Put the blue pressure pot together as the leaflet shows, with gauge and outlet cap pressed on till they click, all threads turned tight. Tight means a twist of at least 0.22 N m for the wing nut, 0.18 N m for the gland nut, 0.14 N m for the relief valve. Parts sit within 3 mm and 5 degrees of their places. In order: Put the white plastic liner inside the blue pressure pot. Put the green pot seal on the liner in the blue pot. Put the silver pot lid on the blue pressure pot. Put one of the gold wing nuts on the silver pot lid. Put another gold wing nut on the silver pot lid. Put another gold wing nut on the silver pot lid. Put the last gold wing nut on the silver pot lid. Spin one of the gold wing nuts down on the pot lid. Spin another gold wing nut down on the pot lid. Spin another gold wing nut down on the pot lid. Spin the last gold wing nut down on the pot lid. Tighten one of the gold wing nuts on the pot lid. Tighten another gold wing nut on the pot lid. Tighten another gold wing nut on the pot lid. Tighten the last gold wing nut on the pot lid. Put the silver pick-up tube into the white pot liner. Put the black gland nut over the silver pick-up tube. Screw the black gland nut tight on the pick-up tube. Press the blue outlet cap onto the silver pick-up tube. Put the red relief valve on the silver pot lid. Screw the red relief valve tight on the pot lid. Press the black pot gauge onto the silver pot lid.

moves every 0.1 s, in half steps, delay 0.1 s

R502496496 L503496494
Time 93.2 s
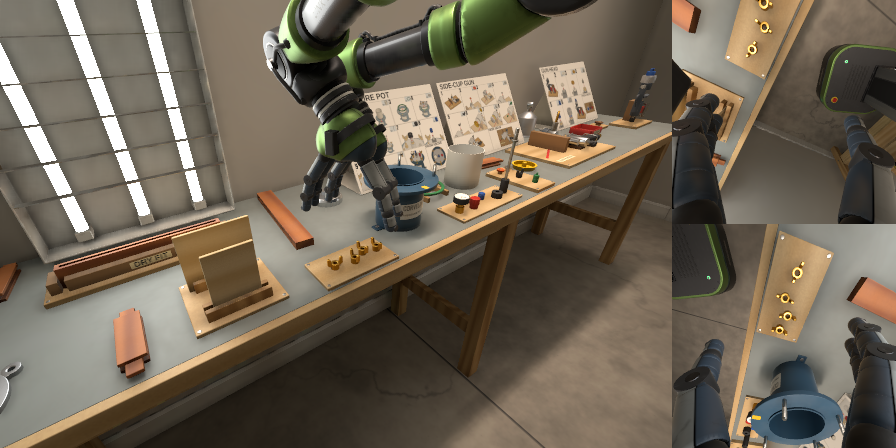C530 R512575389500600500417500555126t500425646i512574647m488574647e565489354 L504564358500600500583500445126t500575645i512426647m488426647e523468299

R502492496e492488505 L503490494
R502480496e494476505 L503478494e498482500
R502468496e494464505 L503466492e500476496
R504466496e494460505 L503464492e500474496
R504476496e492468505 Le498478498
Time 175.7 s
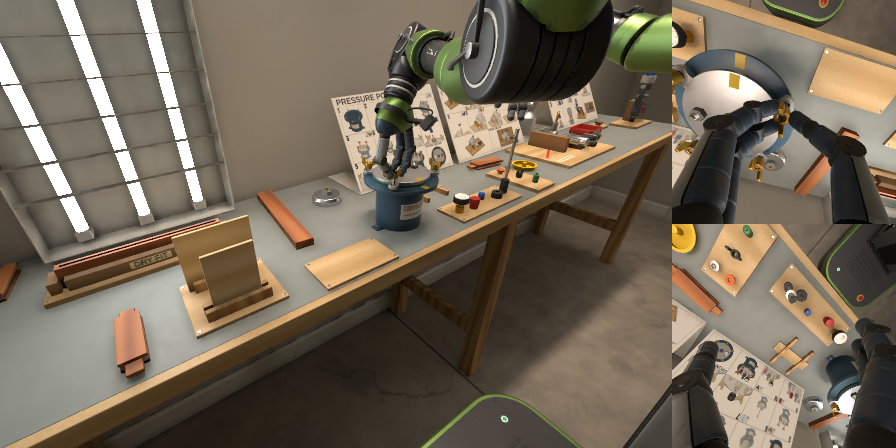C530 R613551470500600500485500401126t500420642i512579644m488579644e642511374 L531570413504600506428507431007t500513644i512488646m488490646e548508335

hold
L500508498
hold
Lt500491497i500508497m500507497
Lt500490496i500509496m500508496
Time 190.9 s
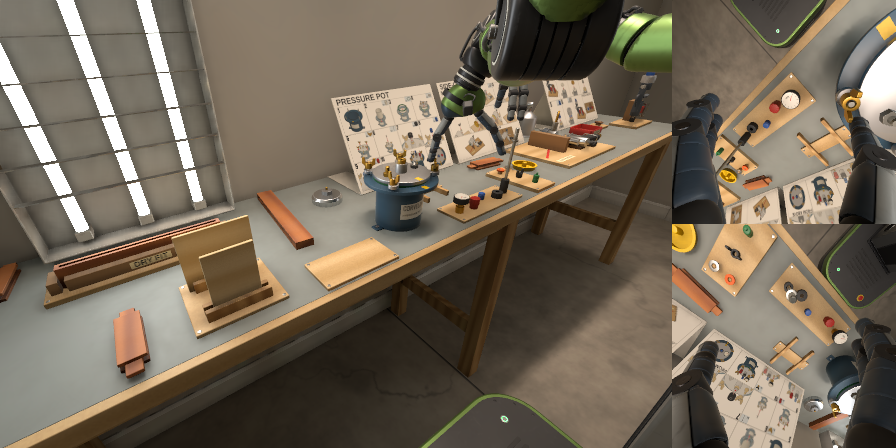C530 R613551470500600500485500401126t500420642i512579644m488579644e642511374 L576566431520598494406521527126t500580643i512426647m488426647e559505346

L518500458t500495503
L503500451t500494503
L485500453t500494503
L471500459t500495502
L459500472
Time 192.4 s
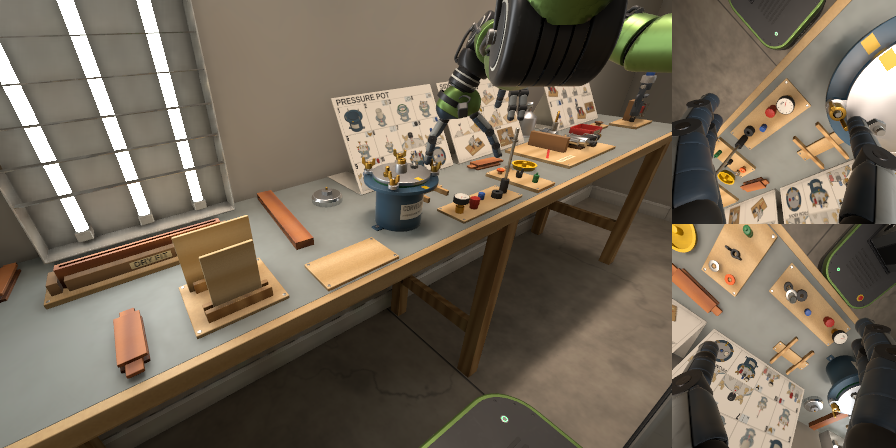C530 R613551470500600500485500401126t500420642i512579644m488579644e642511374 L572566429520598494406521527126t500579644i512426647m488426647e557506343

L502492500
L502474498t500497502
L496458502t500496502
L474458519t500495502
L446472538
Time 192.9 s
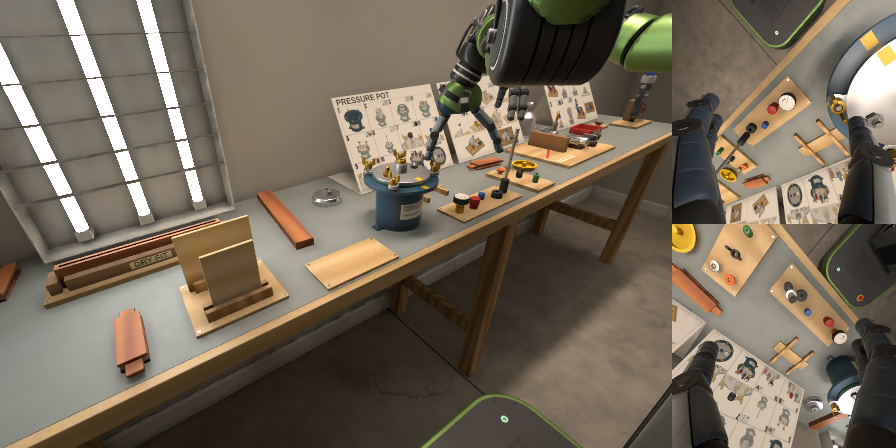C530 R613551470500600500485500401126t500420642i512579644m488579644e642511374 L573563429520598494406521527126t500578645i512426647m488426647e557506343

L425486554t500499500
L420494559
L429496552
L444498538
L466498522
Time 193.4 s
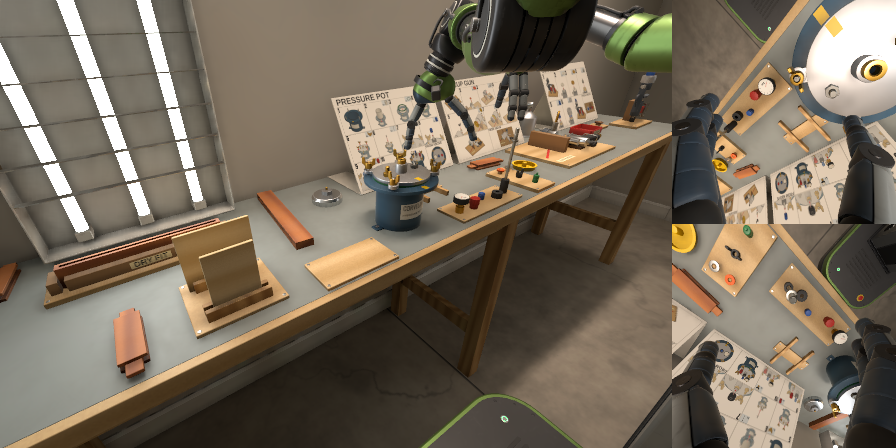C530 R613551470500600500485500401126t500420642i512579644m488579644e642511374 L559560440520598494406521528126t500575646i512426647m488426646e555502352

L483498508
hold
hold
hold
hold
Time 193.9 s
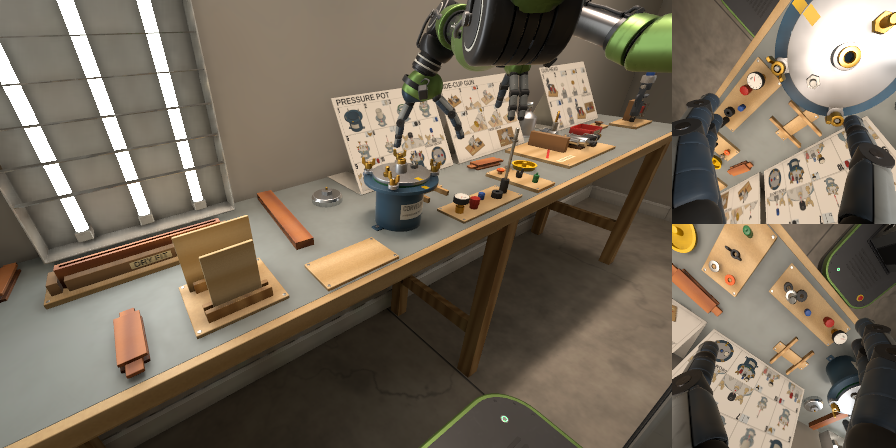C530 R613551470500600500485500401126t500420642i512579644m488579644e642511374 L555560443520598494406521528126t500575646i512426647m488426646e553501355

L500510498
L502522498
L502530496
L500530496
L494522501
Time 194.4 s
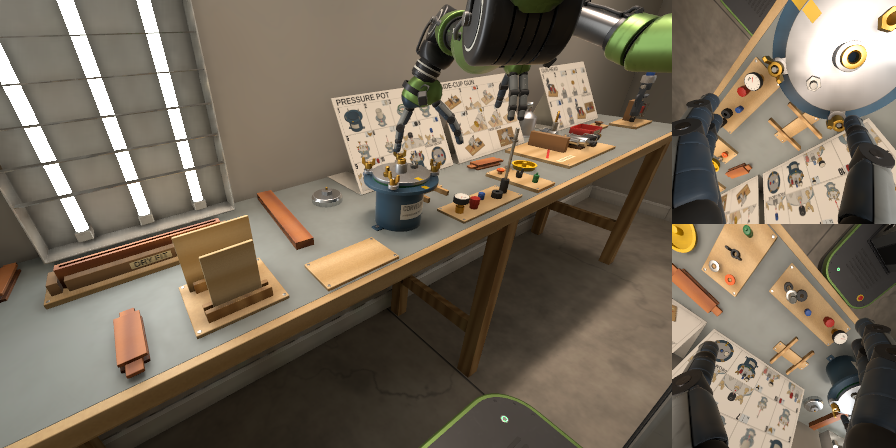C530 R613551470500600500485500401126t500420642i512579644m488579644e642511374 L555563443520598494406521528126t500575646i512426647m488426646e554501355

L487512507
L484502520
L487500532
L502498538
L518498536
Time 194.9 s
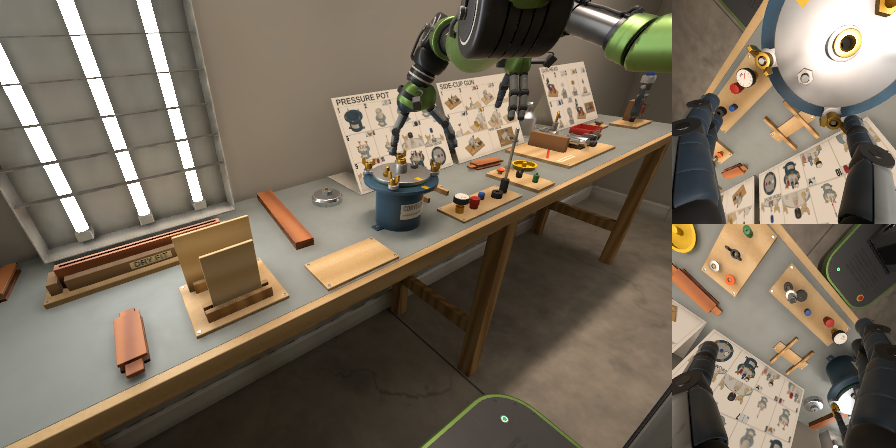C530 R613551470500600500485500401126t500420642i512579644m488579644e642511374 L553566447520598494406521527126t500575646i512426647m488426646e553499360

L533498531
L542498518
L544498499
L540498484
L529500467
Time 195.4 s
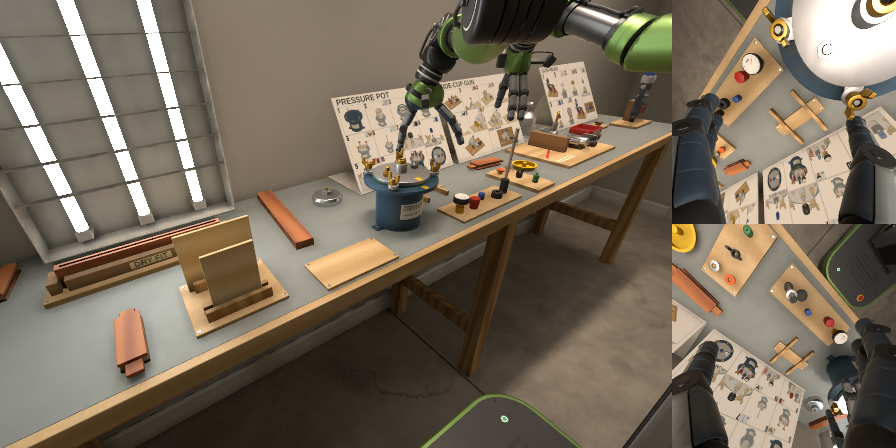C530 R613551470500600500485500401126t500420642i512579644m488579644e642511374 L560566451520598494406521528126t500577644i512426647m488426646e556496364

L513500456t500497502
L497500452
L481500454t500496502
L468500461
L457500474
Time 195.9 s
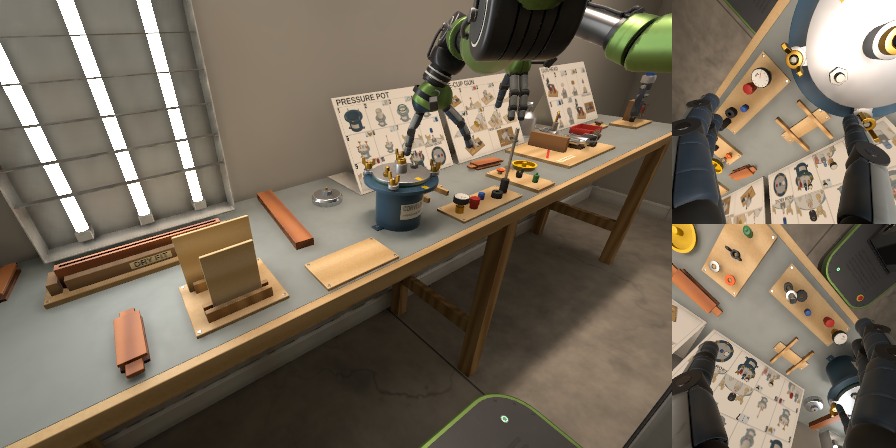C530 R613551470500600500485500401126t500420642i512579644m488579644e642511374 L560566443520598494406521528126t500572647i512426647m488426646e555501355

L455498493t500501499
L457498509t500503498
L468500523t500505498
L480498536t500507497
L498498542t500507497
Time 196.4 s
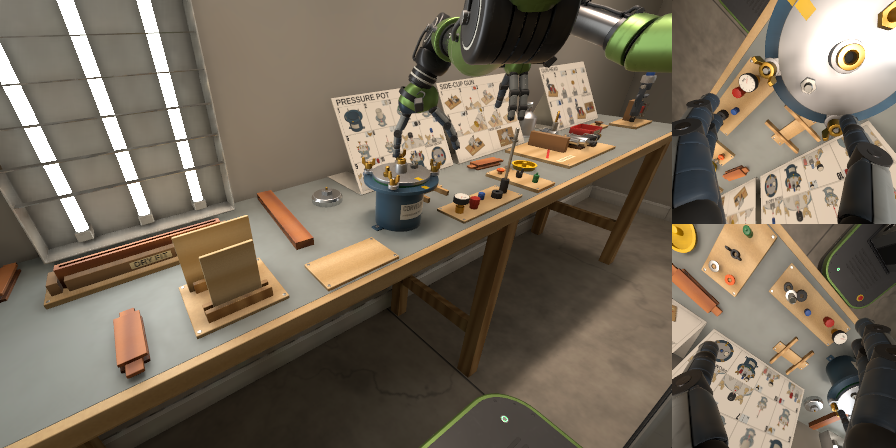C530 R613551470500600500485500401126t500420642i512579644m488579644e642511374 L553566444520598494406521528126t500572647i512426647m488426646e553501356

L515498543
L532498533
L541498522
L545498503t500499501
L543498487t500497502
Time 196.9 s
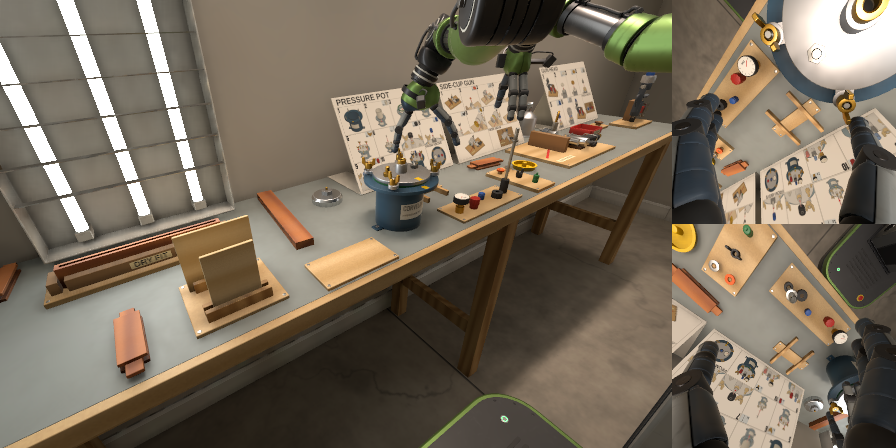C530 R613551470500600500485500401126t500420642i512579644m488579644e642511374 L558566452520598494406521527126t500580643i512426647m488426646e555496364

L533500470
L520500460t500494503
L501500454t500494503
L487500451t500494503
L469500459t500495502
